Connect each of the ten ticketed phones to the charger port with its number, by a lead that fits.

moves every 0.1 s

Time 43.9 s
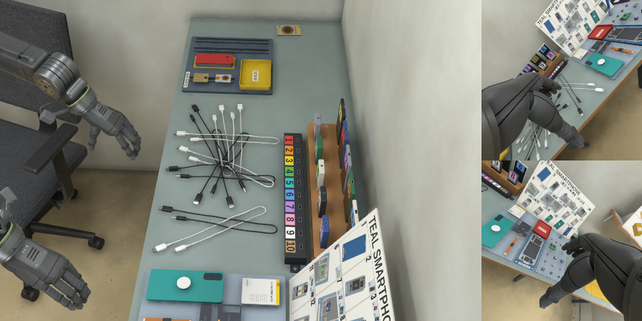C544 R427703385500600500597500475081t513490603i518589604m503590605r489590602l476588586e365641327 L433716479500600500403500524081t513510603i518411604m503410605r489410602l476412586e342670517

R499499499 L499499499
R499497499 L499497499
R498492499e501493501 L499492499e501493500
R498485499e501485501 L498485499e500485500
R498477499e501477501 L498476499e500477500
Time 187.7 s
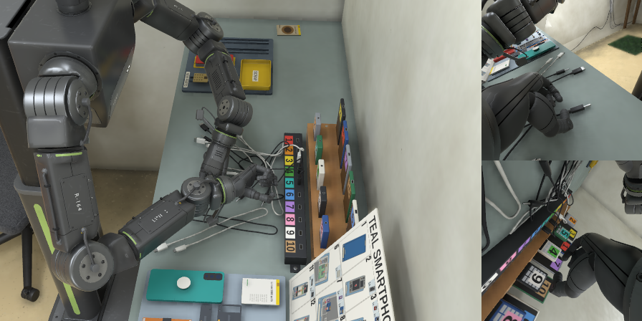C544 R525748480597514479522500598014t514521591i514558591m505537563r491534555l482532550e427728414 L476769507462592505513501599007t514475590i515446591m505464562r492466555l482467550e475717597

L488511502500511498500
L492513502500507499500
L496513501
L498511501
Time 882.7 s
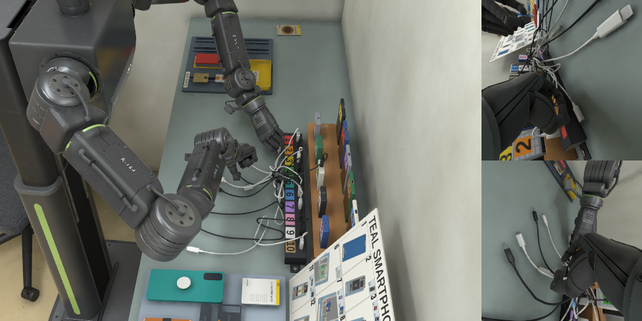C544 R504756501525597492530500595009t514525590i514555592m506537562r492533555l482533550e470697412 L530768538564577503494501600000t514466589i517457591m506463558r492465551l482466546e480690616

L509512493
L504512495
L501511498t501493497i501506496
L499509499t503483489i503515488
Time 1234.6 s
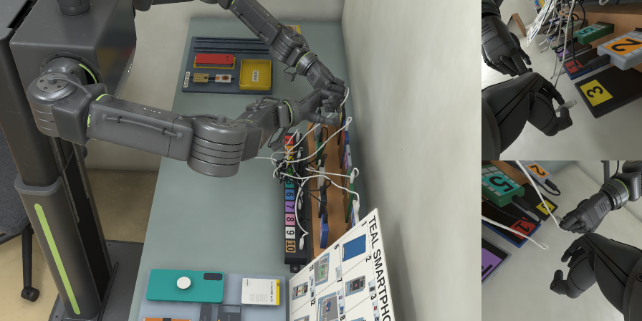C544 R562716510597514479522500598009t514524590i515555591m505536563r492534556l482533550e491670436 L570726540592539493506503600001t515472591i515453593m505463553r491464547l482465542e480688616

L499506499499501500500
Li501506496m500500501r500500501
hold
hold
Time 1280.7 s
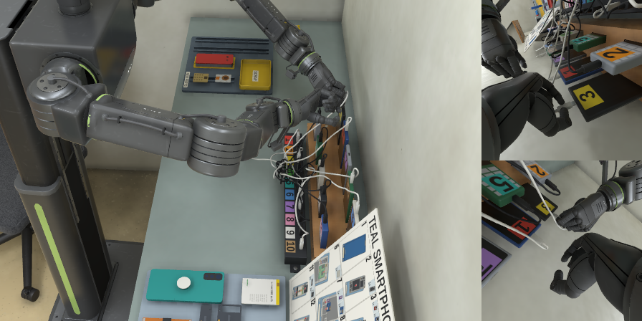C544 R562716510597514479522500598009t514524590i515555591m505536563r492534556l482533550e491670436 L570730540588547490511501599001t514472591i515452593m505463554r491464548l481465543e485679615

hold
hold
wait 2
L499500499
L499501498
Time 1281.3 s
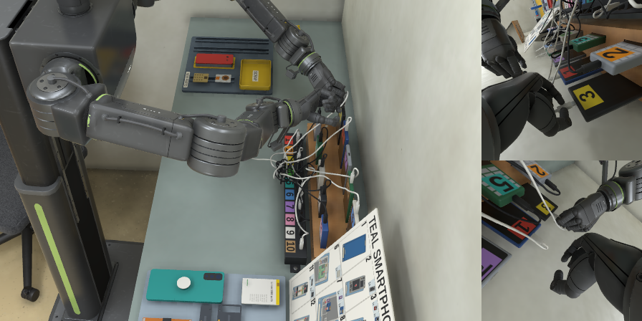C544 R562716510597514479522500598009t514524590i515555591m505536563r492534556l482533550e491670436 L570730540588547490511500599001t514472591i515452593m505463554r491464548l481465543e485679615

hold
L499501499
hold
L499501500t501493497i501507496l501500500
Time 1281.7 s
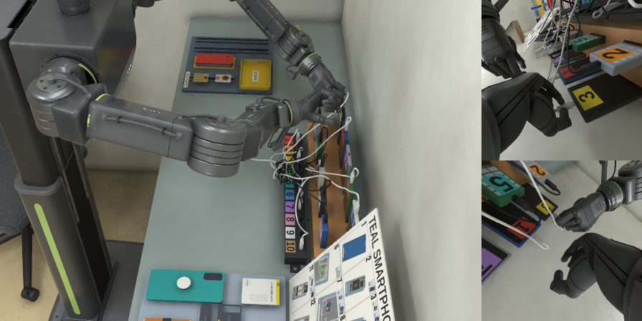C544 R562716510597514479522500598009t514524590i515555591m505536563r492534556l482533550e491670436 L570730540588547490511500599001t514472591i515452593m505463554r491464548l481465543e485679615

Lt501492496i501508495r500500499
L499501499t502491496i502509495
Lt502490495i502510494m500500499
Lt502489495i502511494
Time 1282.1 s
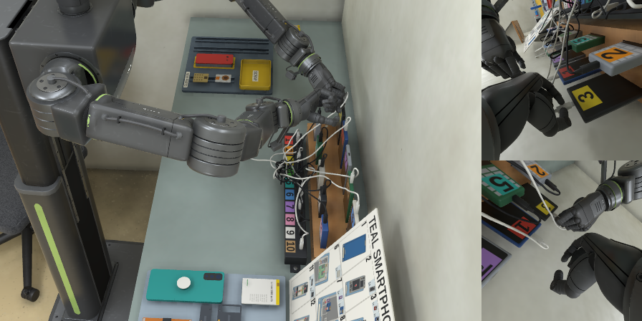C544 R562716510597514479522500598009t514524590i515555591m505536563r492534556l482533550e491670436 L570730540588547490511500599001t513472591i515452593m505463553r491464547l482465543e485679614

Li502511493
hold
Ll500499499
hold
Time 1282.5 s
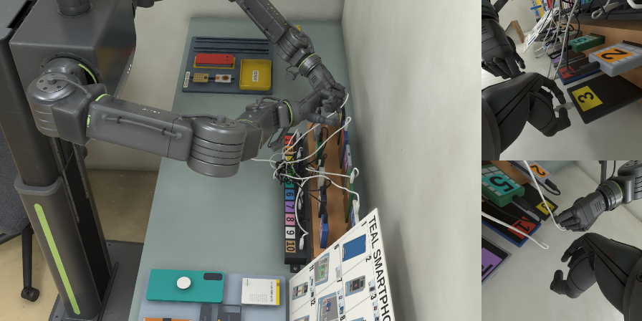C544 R562716510597514479522500598009t514524590i515555591m505536563r492534556l482533550e491670436 L570730540587547490511500599001t513471591i518453593m505463553r491464547l482465543e485679614

hold
hold
hold
hold
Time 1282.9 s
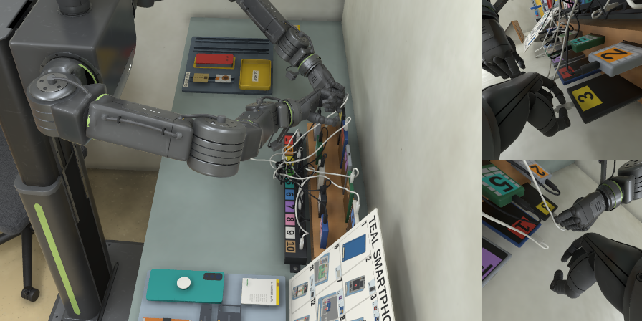C544 R562716510597514479522500598009t514524590i515555591m505536563r492534556l482533550e491670436 L570730540588547490511500599001t513471591i518453593m505463553r491464547l482465542e485679614

R494493502500502502500 L499498500
R488488506501504505500 L499496500
R483483509501506507500 L499493499t503491495i500510494
R482482510501506507500 L498492499t502494497i499507496
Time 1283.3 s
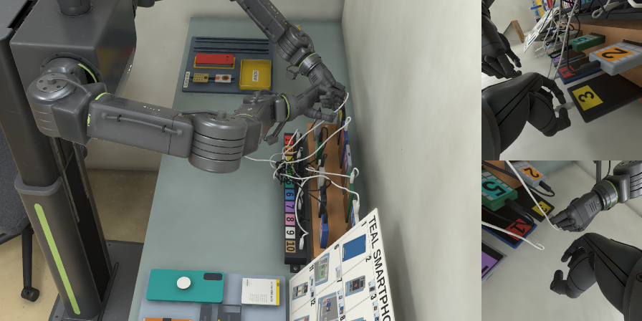C544 R560714511596517476524500597009t514524590i515555591m505536563r492534556l482533550e492668437 L570730540587547490511500599001t513471591i518453593m505463553r491464547l482465542e485679615

R487486507500505505500 Li498506496l500500501
Lm500500501
R497497500500501501500 L499498499t502494497r500500501l500501501
hold
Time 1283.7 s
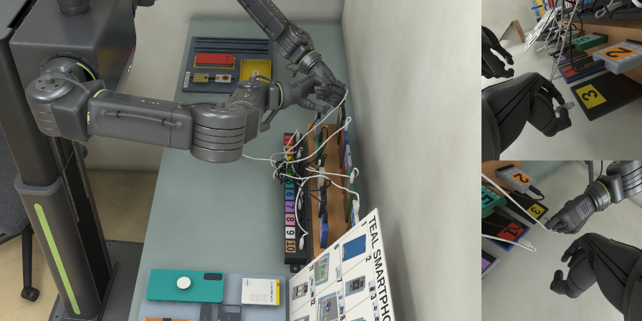C544 R556710513593522471529502596009t514524590i515555591m505536563r492534556l482533550e492665439 L569728540588547490511500599001t514472591i516453593m505463553r491464547l481465543e485678615

hold
hold
hold
hold
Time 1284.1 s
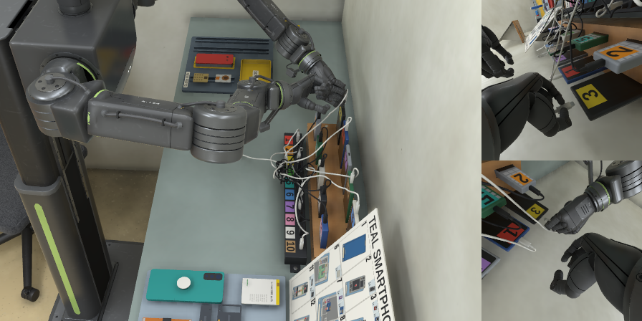C544 R556710513593522472529502596009t514524590i515555591m505536563r492534556l482533550e492665438 L570728540588547490511500599001t514472591i516453593m505463554r491464548l481465543e485678615

R498499499
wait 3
L498500499501500501500
L498501499502500502500
L498502498503500503500
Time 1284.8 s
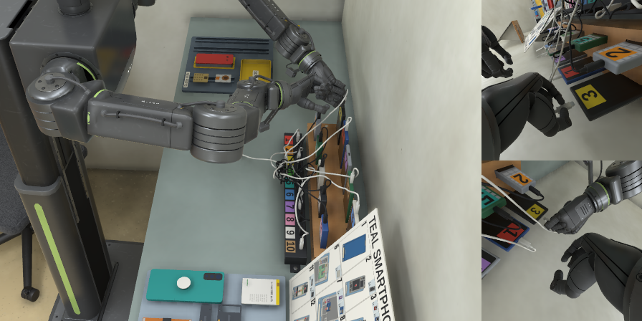C544 R556710513593522472529502596009t514524590i515555591m505536563r492534556l482533550e492665438 L569729540587548490511500599001t514472591i516453593m505463554r491464548l481465543e485677615

L499502498503500503500
hold
L499500500502500502500
hold
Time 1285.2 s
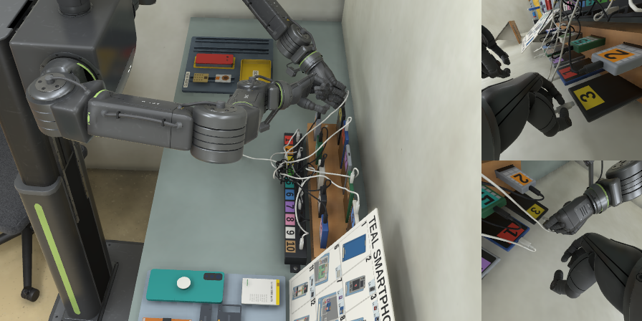C544 R556710513593522472529502596009t514524590i515555591m505536563r492534556l482533550e492665438 L569729540586551492511497599002t514472591i516453593m505463554r491464548l481465543e487674613

hold
hold
hold
L498501499
hold
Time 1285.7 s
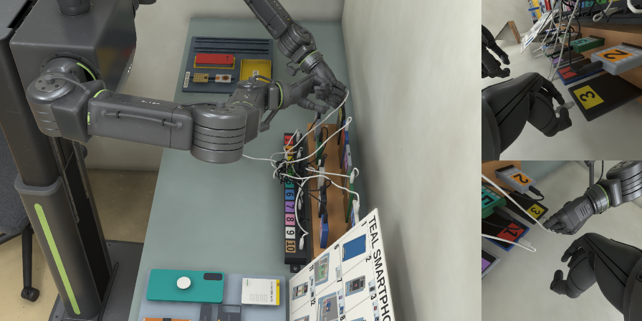C544 R556710513593522472529502596009t514524590i515555591m505536563r492534556l482533550e492665438 L569729540585552492511497599002t514472591i516453593m505463554r491464548l481465543e487673613

L498502499
L499501499
L499501499
hold
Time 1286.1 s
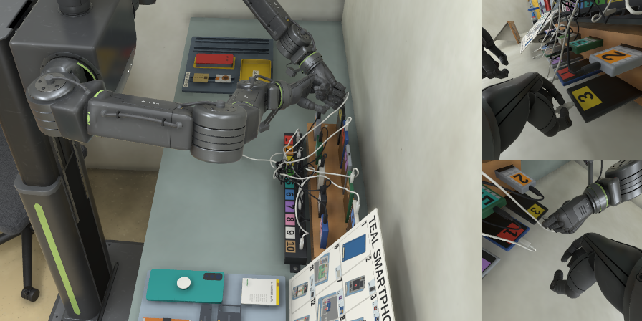C544 R556710513593522472529502596009t514524590i515555591m505536563r492534556l482533550e492665438 L569730540585552492511497599002t514472591i516453592m505463554r491464548l481465543e487673613

L499501499
hold
L499501499
L499501499t501493497i501507497l501500500
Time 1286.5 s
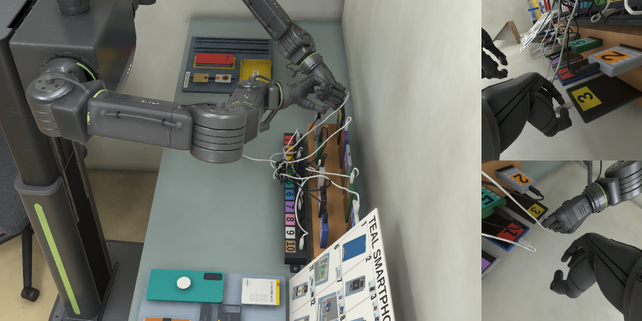C544 R556710513593522472529502596009t514524590i515555591m505536563r492534556l482533550e492665438 L569731540585552492511497599002t514472591i516453592m505463554r491464548l481465543e487674613

Lt501494497i501506497
hold
Lt501493497i501507496
Lt501494497i501506496
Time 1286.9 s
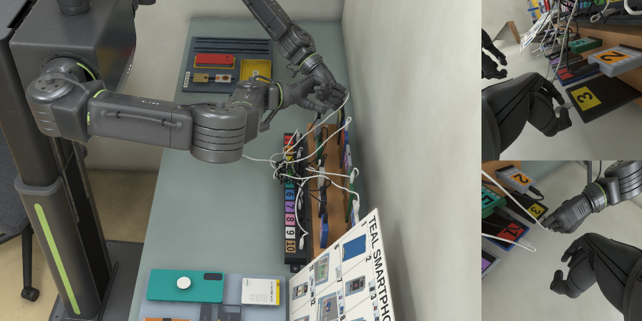C544 R556710513593522472529502596009t514524590i515555591m505536563r492534556l482533550e492665438 L569731540585552492511497599002t514472591i515453593m505463554r491464548l482465544e487674613

hold
Li501506497
L499500499500502499500t502491496i502508495
L499500499500504499500t502490496i502509495r500500499
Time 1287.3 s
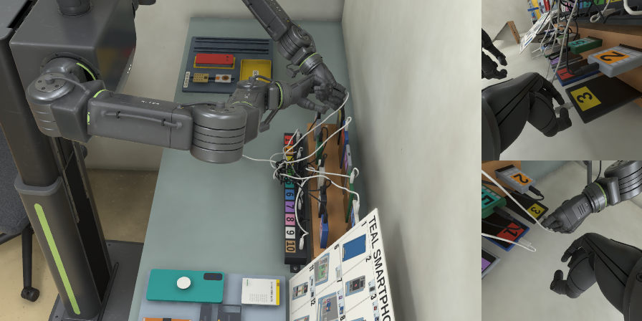C544 R556710513593522472529502596009t514524590i515555591m505536563r492534556l482533550e492665438 L569731540585551492512497599002t514472591i515453593m505463554r491464548l482465544e487674613

L499500500500506500500
L499500500500506500500t502489494i501511493m500500499
L499500499500502500500t502487493i501513492l500499499
L499500499500495500500t502488494i501512493
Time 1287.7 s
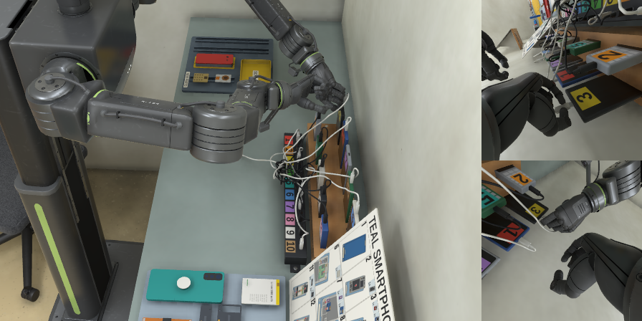C544 R556710513593522472529502596009t514524590i515555591m505536563r492534556l482533550e492665438 L569731540585551487517497598001t514471591i517453593m505463553r492464547l482465543e488672612

L499500498500490500500t503487493i501513492
L498500498500489500500t503485492i502514491
L498500498t503487493i503513492
L499500499500501500500t503485492i503514491
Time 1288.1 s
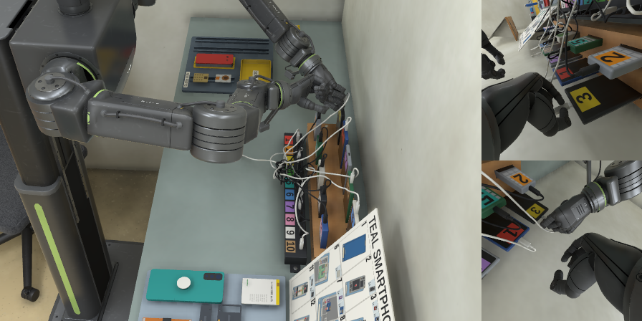C544 R556710513593522472529502596009t514524590i515555591m505536563r492534556l482533550e492665438 L569731540586551496507497600001t513471591i515453593m505463553r492464547l482465543e487676613

L499500500500505500500t503487493i503513492
Lt502489494i502511493r500499499
Lt502490495i502510494m500499500
hold
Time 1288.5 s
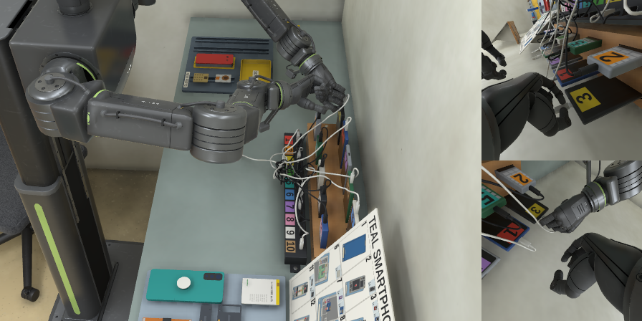C544 R556710513593522472529502596009t514524590i515555591m505536563r492534556l482533550e492665438 L569731540585551492512497599001t513471591i518453593m505462553r492464547l482465542e487675613

Lt502488494i500512492
Lt503491495i501510494
hold
hold
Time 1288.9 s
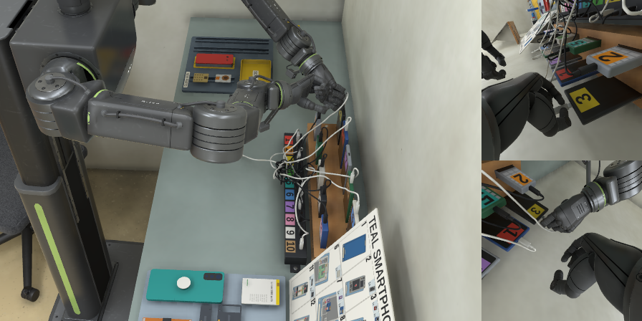C544 R556710513593522472529502596009t514524590i515555591m505536563r492534556l482533550e492665438 L569732540585552492512497599002t514472591i516453593m505462553r492463546l482464542e487675613

hold
hold
hold
hold
hold
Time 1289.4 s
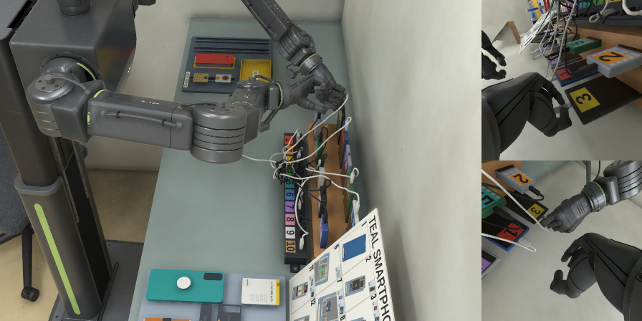C544 R556710513593522472529502596009t514524590i515555591m505536563r492534556l482533550e492665438 L569731540585552492512497599002t514472591i516453593m505462553r492463546l482464542e487674613

hold
hold
hold
hold
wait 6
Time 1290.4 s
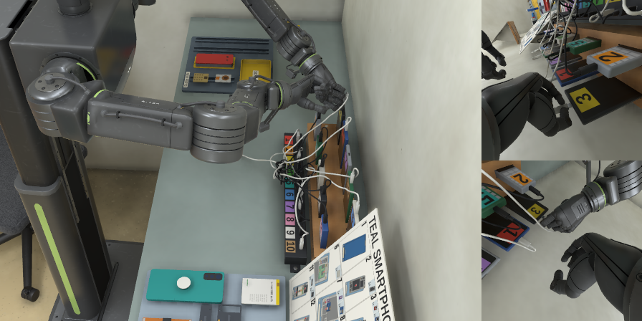C544 R556710513593522472529502596009t514524590i515555591m505536563r492534556l482533550e492665438 L569731540585552492512497599002t514472591i516453593m505462553r492463546l482464542e487674613

hold
hold
hold
hold
hold
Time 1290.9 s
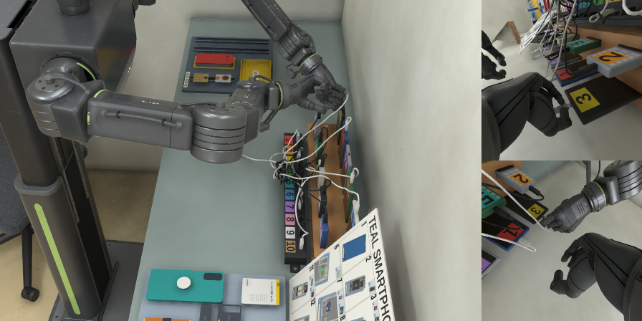C544 R556710513593522472529502596009t514524590i515555591m505536563r492534556l482533550e492665438 L569731540585552492512497599002t514472591i516453593m505462553r492463546l482464542e487674613

hold
hold
hold
hold
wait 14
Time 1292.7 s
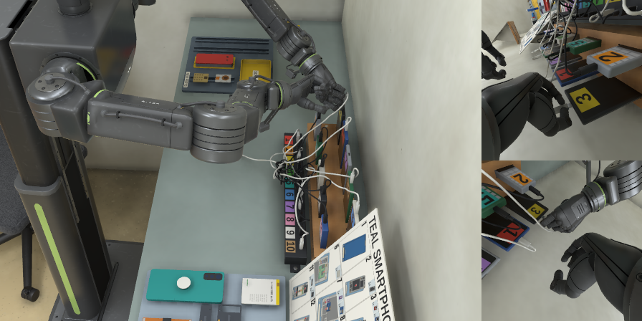C544 R556710513593522472529502596009t514524590i515555591m505536563r492534556l482533550e492665438 L569731540585552492512497599002t514472591i516453593m505462553r492463546l482464542e487674613

hold
hold
hold
hold
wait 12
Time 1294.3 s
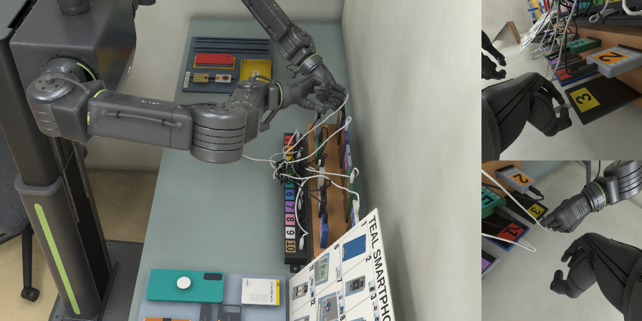C544 R556710513593522472529502596009t514524590i515555591m505536563r492534556l482533550e492665438 L569731540585552492512497599002t514472591i516453593m505462553r492463546l482464542e487674613

hold
hold
hold
hold
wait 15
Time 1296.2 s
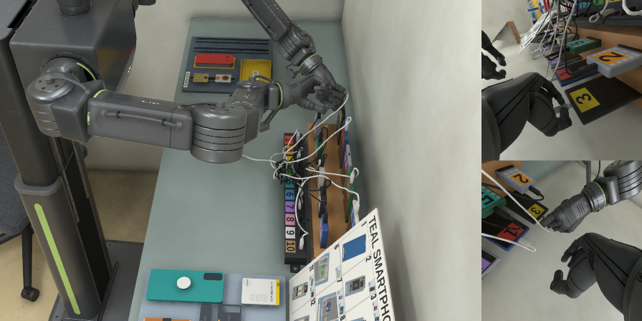C544 R556710513593522472529502596009t514524590i515555591m505536563r492534556l482533550e492665438 L569731540585552492512497599002t514472591i516453593m505462553r492463546l482464542e487674613

hold
hold
hold
hold
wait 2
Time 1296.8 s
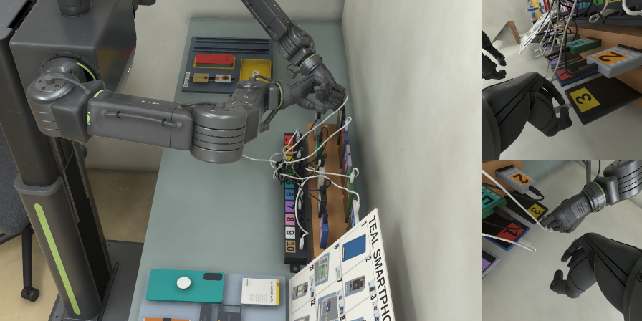C544 R556710513593522472529502596009t514524590i515555591m505536563r492534556l482533550e492665438 L569731540585552492512497599002t514472591i516453593m505462553r492463546l482464542e487674613

hold
hold
hold
hold
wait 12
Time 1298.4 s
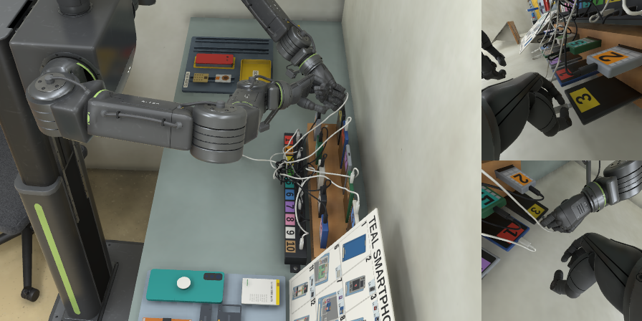C544 R556710513593522472529502596009t514524590i515555591m505536563r492534556l482533550e492665438 L569731540585552492512497599002t514472591i516453593m505462553r492463546l482464542e487674613

hold
hold
hold
hold
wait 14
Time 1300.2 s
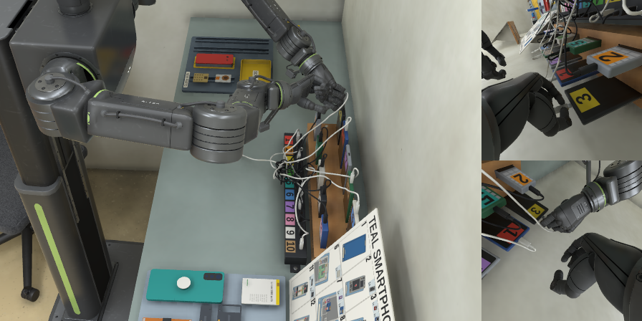C544 R556710513593522472529502596009t514524590i515555591m505536563r492534556l482533550e492665438 L569731540585552492512497599002t514472591i516453593m505462553r492463546l482464542e487674613

hold
hold
L499497499
L499495499t501491496i501509495
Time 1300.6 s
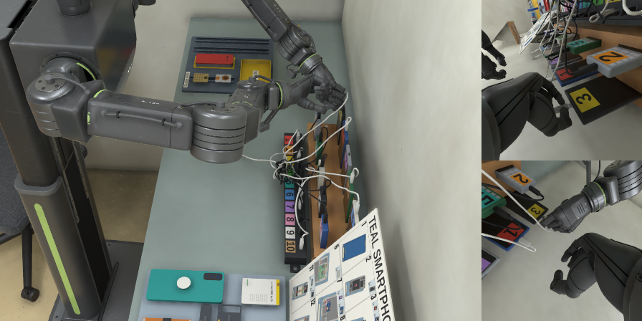C544 R556710513593522472529502596009t514524590i515555591m505536563r492534556l482533550e492665438 L569731540585552492512497599002t514472591i516453593m505462553r492463546l482464542e487674613

L499492499t501492496
L499490499i502508495
L499488499
L499486499
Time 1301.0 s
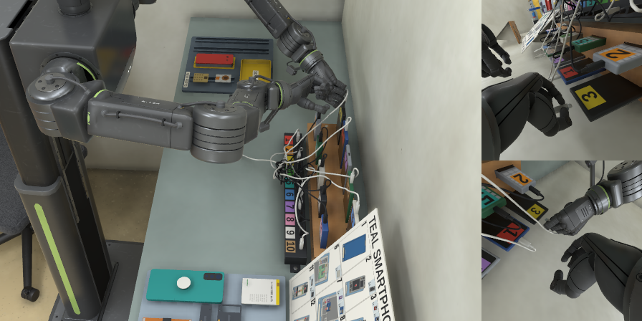C544 R556710513593522472529502596009t514524590i515555591m505536563r492534556l482533550e492665438 L569728540585552492511497599002t514472591i516453593m505462553r492463546l482464542e487672613

L500484499
L501480499t501493497
L501478499
L501477499
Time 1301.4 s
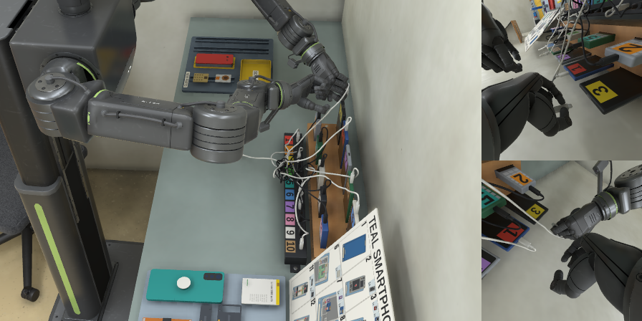C544 R556710513593522472529502596009t514524590i515555591m505536563r492534556l482533550e492665438 L570723540585551492512497599002t514472591i516453593m505462553r492463546l482464542e488667613

L500483499
hold
L499496499
hold
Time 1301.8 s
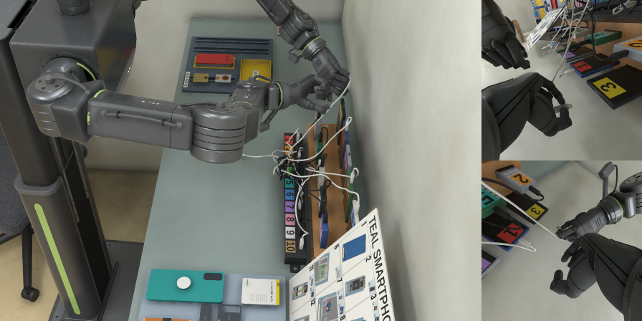C544 R556710513593522472529502596009t514524590i515555591m505536563r492534556l482533550e492665438 L570719540585551492512497599002t514472591i516453593m505462553r492463546l482464542e488663613

hold
hold
L498500499499502500500
L498502500498503500500
L498504500497505500500
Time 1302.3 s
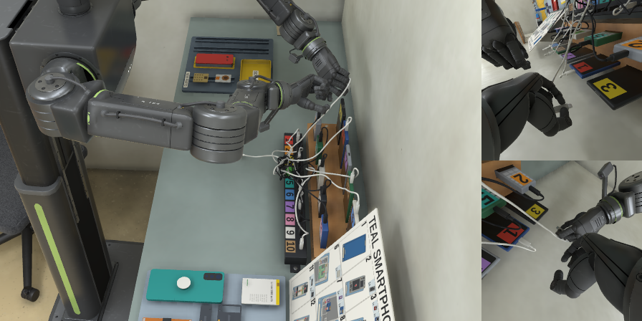C544 R556710513593522472529502596009t514524590i515555591m505536563r492534556l482533550e492665438 L570719540585551489514498599002t515472591i516453593m505462553r492463546l482464542e488663613

L498507501497507500500i501507496r500500501
L498509501496510500500i500507496
L497511501495512501500
L497511501494513501500m500501501l500501501
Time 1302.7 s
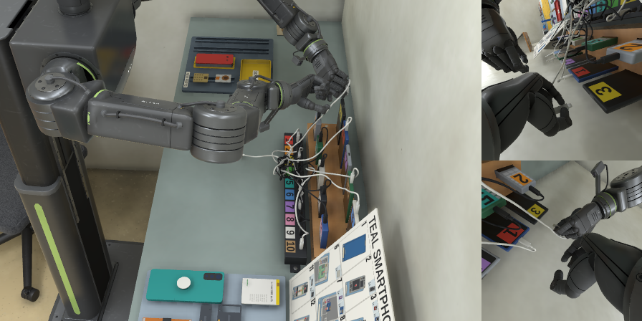C544 R556710513593522472529502596009t514524590i515555591m505536563r492534556l482533550e492665438 L570722540584551479523502597002t515472591i515453593m505462553r492463547l482464542e488664612

L497512501494512501500
L498512501495510500500
L498512500496508500500
L498511500498505500500
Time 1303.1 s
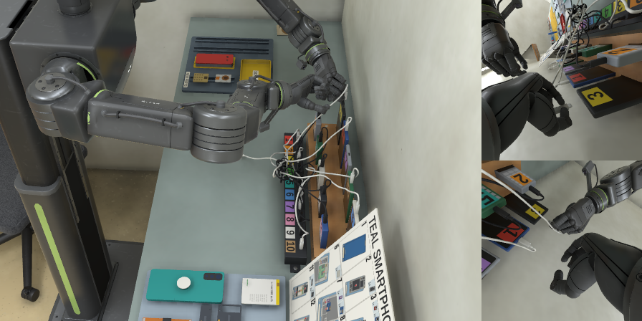C544 R556710513593523472529502596009t514524590i515555591m505536563r492534556l482533550e492665438 L569726540580550466534508594001t515472591i515453593m505463553r492463548l481465543e489667611

L498510499499503500500
L499506499
L499503499
hold
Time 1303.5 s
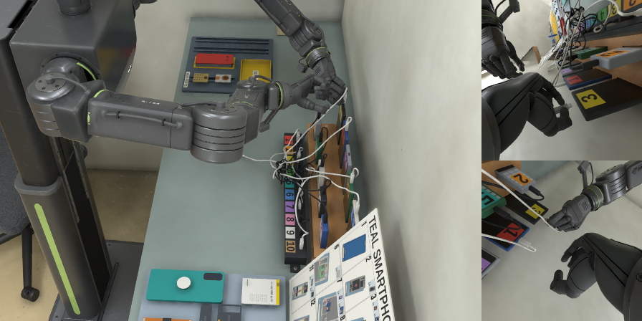C544 R556710513593523472529502596009t514524590i515555591m505536563r492534556l482533550e492665438 L569729540579550464537509592001t515472591i515453593m505463553r492463548l481465543e490669610

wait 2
R496499504 L499500500
R493499508e502499507 L499501500
R491499512e503498512 L499502500
R491499512 L499502499
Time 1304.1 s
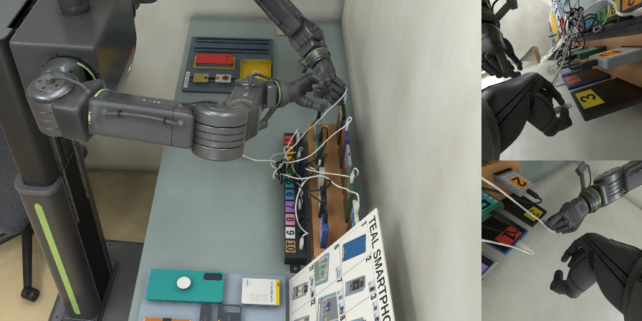C544 R555710516593522472529502596009t514524590i515555591m505536563r492534556l482533550e492664440 L569730540579550464537509592001t515472591i515453593m505463553r492463548l481465543e490669610

R492500511 L498502499
R493499508
R495499504 L498500499
hold
